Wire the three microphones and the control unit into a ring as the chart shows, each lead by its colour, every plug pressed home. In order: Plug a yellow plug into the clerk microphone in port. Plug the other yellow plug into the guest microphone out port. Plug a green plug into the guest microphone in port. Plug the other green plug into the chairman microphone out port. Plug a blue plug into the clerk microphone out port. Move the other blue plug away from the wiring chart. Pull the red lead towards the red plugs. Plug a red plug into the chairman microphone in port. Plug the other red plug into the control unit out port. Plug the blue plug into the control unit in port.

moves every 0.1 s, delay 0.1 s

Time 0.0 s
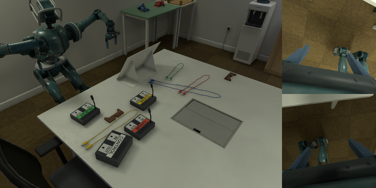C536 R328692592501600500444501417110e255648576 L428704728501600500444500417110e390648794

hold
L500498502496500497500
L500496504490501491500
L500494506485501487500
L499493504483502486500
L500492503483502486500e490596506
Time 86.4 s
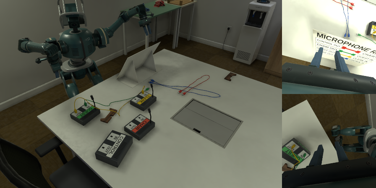C536 R359678545481594529448466578035e308637573 L516659687534591475440500420035e460643757

B500486533
B501483541
B501480549
B501478556
B501475561
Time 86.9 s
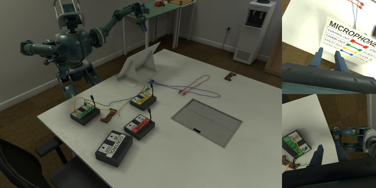C536 R372678542477594526438465570035e317637563 L507659705537591480452500412035e444643765

B502473567
B502471573
B502469578
B502467581
B502466583
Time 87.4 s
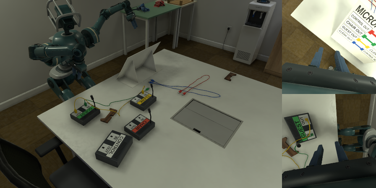C536 R397678541471594519422465552035e337637548 L484659732541591490476500403035e410643774

B502466585
B503466586
B503465586
B502465585
B502466584
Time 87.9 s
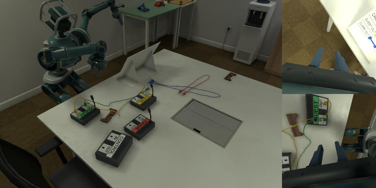C536 R425678547467594509410465525035e366637535 L450659756542591503507500400035e366643774

B502468581
B502469578
B502470574
B502472569
B502475563
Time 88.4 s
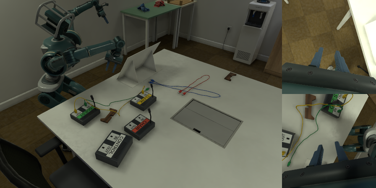C536 R448678560465594499406465499035e395637533 L413659768540591515535500406035e327643761

B501477557
B501480550
B500483542
B500486534
B500489526
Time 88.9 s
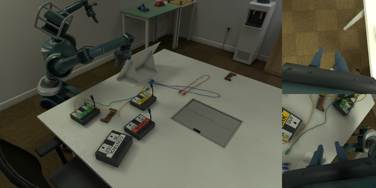C536 R461678572466594493408465481035e415637536 L388659770536591522552500415035e303643746

B500493518
B500496510
hold
hold
R503503501501502500500
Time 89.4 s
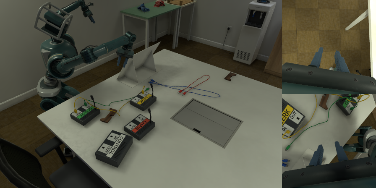C536 R463678576467594492409466477035e421637537 L381659770535591523556500417035e297643741

R515516508505511497500
R530530516510521494500
R539538519512527492500
R541539519512529490500
R541538518511529489500
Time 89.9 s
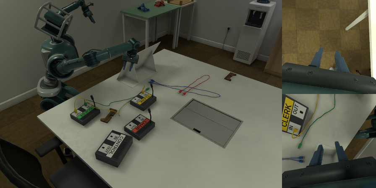C536 R476690582475596513403475502035e424642537 L381659770535591523556500417035e297643741

R542538518510530488500e503514494
R543538517508530487500
R543538516507531486500
R543539515506531485500
R541541513505529486500
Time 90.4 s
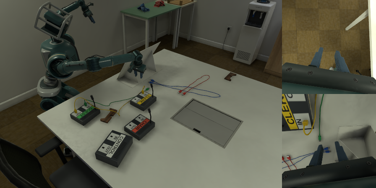C536 R497710590510594532414492550035e426650535 L381659770535591523556500417035e297643741

R529542509503520490500
R516540505501511494500
R506525502500505497500
hold
R500501500
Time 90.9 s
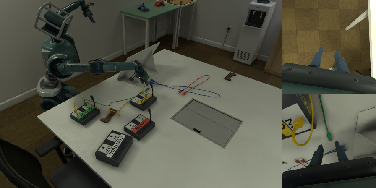C536 R508727594529591530428500570035e430657538 L381659770535591523556500417035e297643741

hold
hold
hold
R503510504
R507521509
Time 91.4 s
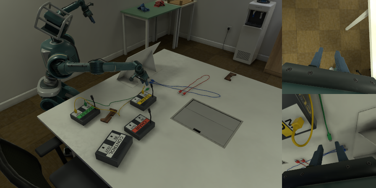C536 R508728594530591530428500570035e430657538 L381659770535591523556500417035e297643741

R509527511
R508525509
R506520506
R504515505
R503512504
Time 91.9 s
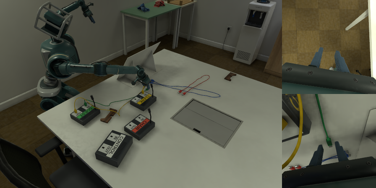C536 R511740598529591530428500570035e433665545 L381659770535591523556500417035e297643741

R503511503
R502508502500501500500
hold
hold
hold
R500500499500500500484
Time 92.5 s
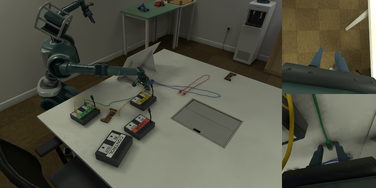C536 R512744599530591530429500570035e434668547 L381659770535591523556500417035e297643741

hold
hold
hold
hold
hold
R500500500500500500488
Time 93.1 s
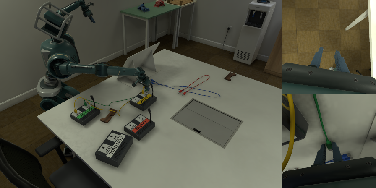C536 R512744599530591530429500570019e434668547 L381659770535591523556500417035e297643741

hold
hold
hold
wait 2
R500483500
R497468500500498500500
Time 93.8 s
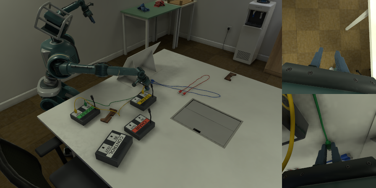C536 R512742599529591530429500570014e434667546 L381659770535591523556500417035e297643741

R484467500500488500500
R468481500500478500500
R460493500501472500500
R457500499501469500500
R456504499500468501500
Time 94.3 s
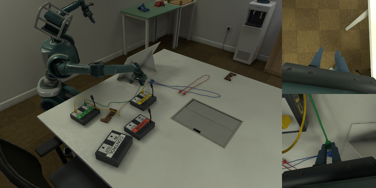C536 R499732599520590538411501545014e430662537 L381659770535591523556500417035e297643741

R456506499500469501500
R455506499500469501500e491503484
R456505498500469500500e492502486
R456504497500469500500e492502487
R457505497500469501500
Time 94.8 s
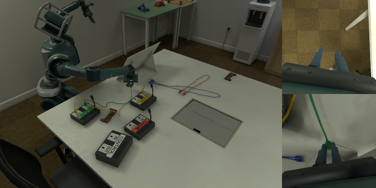C536 R476734598497591542400501490014e425664527 L381659770535591523556500417035e297643741

R461509497500472501500
R467512497500477501500
R480517498500486501500
R492518499500494500500
R499513500
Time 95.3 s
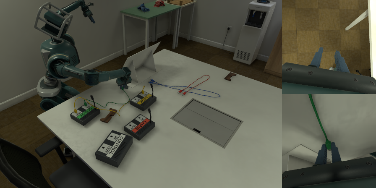C536 R460741597480591537412500453014e423668523 L381659770535591523556500417035e297643741

R500505500500500500500
hold
hold
R500501501500500500510
R500502501500500500520
R500502500
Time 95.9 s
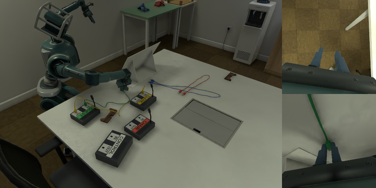C536 R460743597480591537412500453014e423669523 L381659770535591523556500417035e297643741

hold
hold
hold
hold
R500487499501500501500
R501474497504500502500
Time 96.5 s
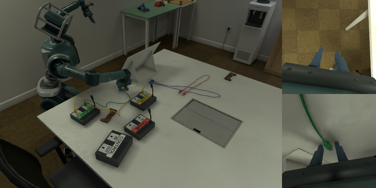C536 R460743597480591537412500453034e423669523 L381659770535591523556500417035e297643741

R505467491511500506500
R508469484519500510500
R511472480524500513500
R511478480524499513500e497512496
R509497485519499510500
